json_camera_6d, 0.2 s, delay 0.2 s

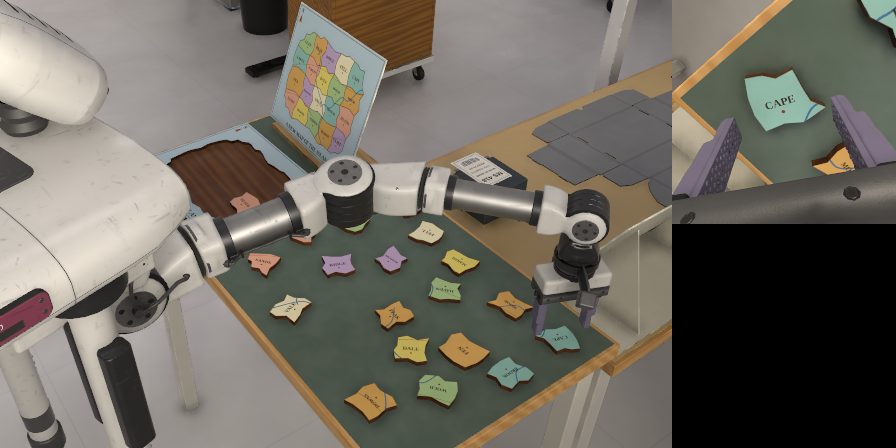R 375 165 1284, 2 78 62, -98 13 -13, 73. Base. Camera 973, -1 -78 -62
{"arm": {"position": [0.375, 0.165, 1.284], "rotation": [0.182, 0.611, -0.770, -0.983, 0.127, -0.131], "gripper": 0.073}, "base": [0.000, 0.000, 0.000]}

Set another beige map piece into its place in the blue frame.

{"arm": {"position": [0.372, 0.167, 1.288], "rotation": [0.190, 0.612, -0.768, -0.982, 0.126, -0.143], "gripper": 0.073}, "base": [0.000, 0.000, 0.000]}
